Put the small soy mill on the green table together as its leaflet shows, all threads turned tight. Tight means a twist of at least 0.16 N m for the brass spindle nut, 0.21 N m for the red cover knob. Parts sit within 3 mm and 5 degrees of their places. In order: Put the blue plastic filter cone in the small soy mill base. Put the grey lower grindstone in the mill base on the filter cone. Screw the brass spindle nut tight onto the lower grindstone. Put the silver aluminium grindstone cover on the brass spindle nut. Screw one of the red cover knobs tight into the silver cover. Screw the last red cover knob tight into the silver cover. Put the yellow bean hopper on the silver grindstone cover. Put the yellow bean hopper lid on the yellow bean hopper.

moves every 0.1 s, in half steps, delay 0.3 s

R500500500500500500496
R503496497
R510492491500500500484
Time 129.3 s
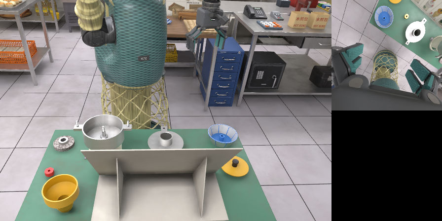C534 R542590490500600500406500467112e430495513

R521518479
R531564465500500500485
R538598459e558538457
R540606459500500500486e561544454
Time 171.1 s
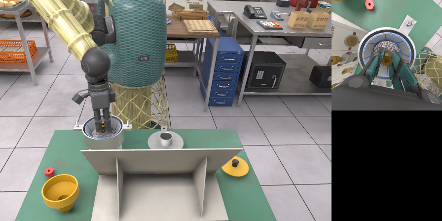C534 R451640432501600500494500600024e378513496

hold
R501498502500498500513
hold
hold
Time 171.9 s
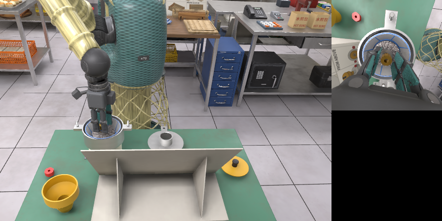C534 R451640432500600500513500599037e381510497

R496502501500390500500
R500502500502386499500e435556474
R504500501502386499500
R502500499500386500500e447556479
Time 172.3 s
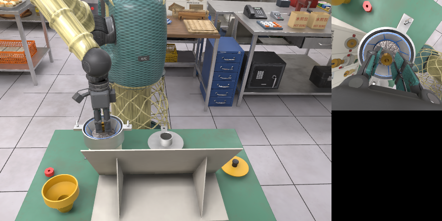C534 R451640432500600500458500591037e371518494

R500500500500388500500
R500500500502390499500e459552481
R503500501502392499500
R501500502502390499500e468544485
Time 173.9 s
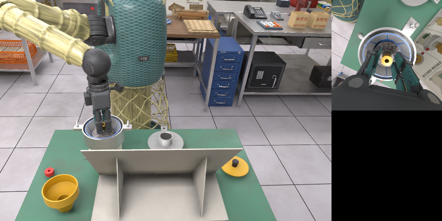C534 R451640432500600500553500415037e347553481

R503500501502396499500e492524494
R500500500502396499500
R500500500500398500500e492522496
R502498499500420500500
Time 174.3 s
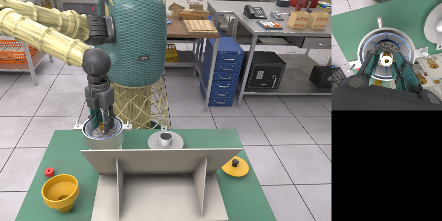C534 R451640432500600500597500477037e344558480

R501500502500460500500
hold
hold
hold
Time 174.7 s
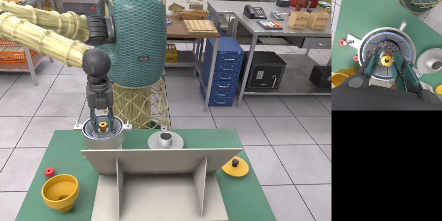C534 R451640432500600500595500533037e343561479

R502500499500502500463
hold
hold
hold
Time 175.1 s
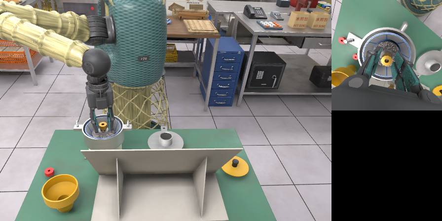C534 R451640432500600500595500532031e343561479

R501498502500522500500
R501498502500564500500e504490501
R501498502500594500500
R503498501500602500500e508480504
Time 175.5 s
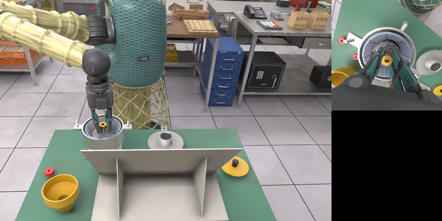C534 R451640431500600500597500526024e343561480

R503498501500604500500
R503498501500604500500e508480506
R503498501499604503500
R503498501498604501500e510476505
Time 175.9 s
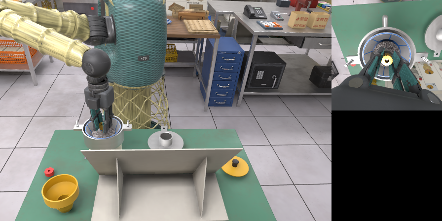C534 R451640431500600500589500454024e345557480

R503498501500604500500
R503498501500604500500e513474507
R503498501498604501500
R503498501498604501500e515472508
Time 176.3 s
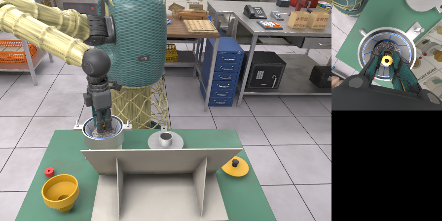C534 R451640432500600500531500405024e347551482

R503498501498604501500
R503498501500606500500e518468509
R502498499501606502500
R502498499499608503500e522464510
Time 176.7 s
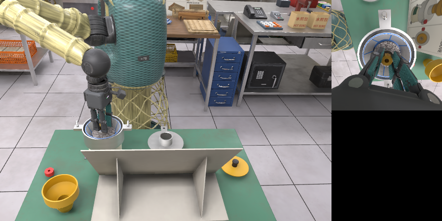C534 R451640432500600500455500411024e350545484

R502498499498610501500
R502498499498610501500e528458515
R502498499499610503500
R502498499500608500500e536452516
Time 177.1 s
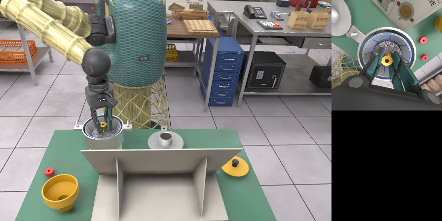C534 R451640432500600500404501472024e354537486

R500498500498610501500e539452517
R500498500499614503500e546448519
R500498500501614502500
R500498500499614503500e560444523
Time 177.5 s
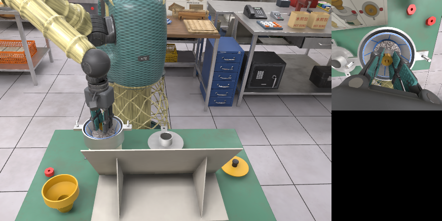C534 R451640432501600500414500551024e362527489

R501498502499614503500
R501498502499606503500e566448526
R501498502501568502500
hold
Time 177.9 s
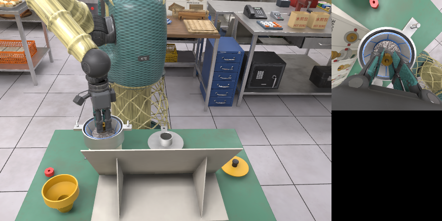C534 R451640432501600500483500599024e374516494

R499498503500502500500
hold
R501498502500500500513
hold
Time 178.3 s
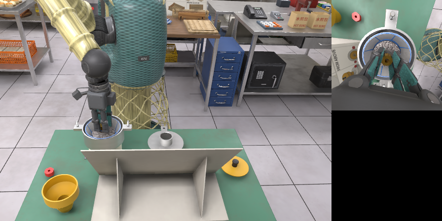C534 R451640432500600500513500599024e380512496

R500500500500492500500
R502502499501452502500
R502500499500408500500e447544477
R500500500502388499500e429558474
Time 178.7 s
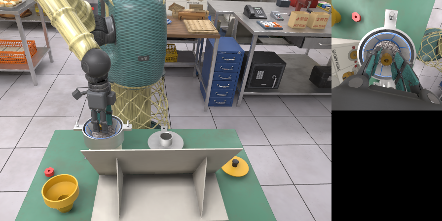C534 R451640432500600500511500599037e379512496

R498500501502386499500e434560474
R500500500500386500500
R503500501500386500500e452552479
R501500502500388500500
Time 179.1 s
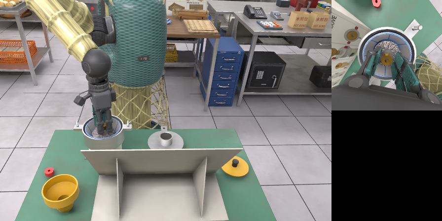C534 R451640432500600500440500580037e367523491

R500500500502390499500e461550481
R500500500502392499500
R502500499500392500500e470546484
R503500501500392500500
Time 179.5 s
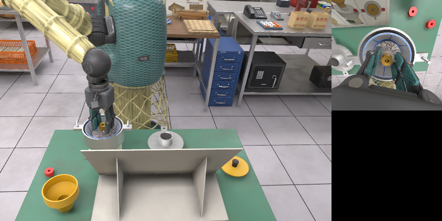C534 R451640432500600500400500507037e358533487

R501500502502392499500e476540489
R500498500502392499500
R500500500500394500500e480536489
R503500501500396500500
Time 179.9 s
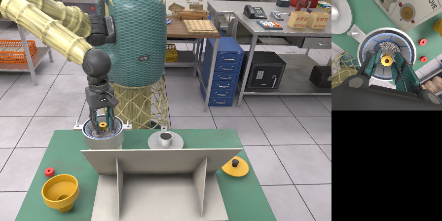C534 R451640432500600500426500432037e352542484

R501502502500396500500e484532490
R501500502500396500500
R500500500502396499500e487532491
R503498501502396499500
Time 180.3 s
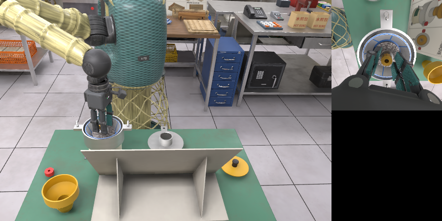C534 R451640432500600500496500400037e348549482

R502500499500396500500
R500498500500396500500e490524495
R501500502502398499500
R500500500502396499500e490524495
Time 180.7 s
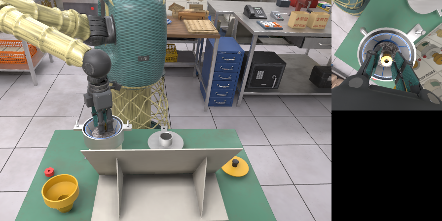C534 R451640431500600500568500427037e346554481

R502500499500396500500
R503500501500396500500e492522494
R501498502500420500500
R500500500502462499500
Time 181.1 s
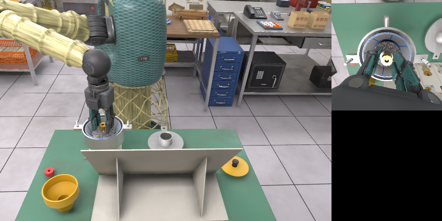C534 R451640431500600500600500496037e344559480

hold
R503500501500500500500
hold
R501500502500500500463
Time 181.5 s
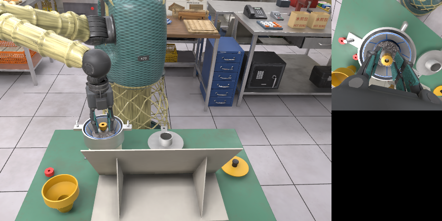C534 R451640431500600501595500533037e343562479

hold
hold
hold
R503498501500524500500
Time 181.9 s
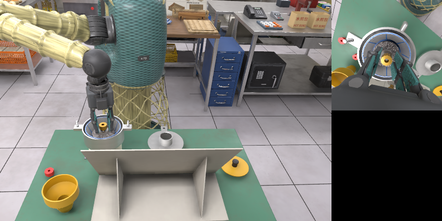C534 R451640432500600500595500533024e343562479

R503498501498566501500e503490503
R503498501498594501500
R503498501500602500500
R503498501500604500500e508480504
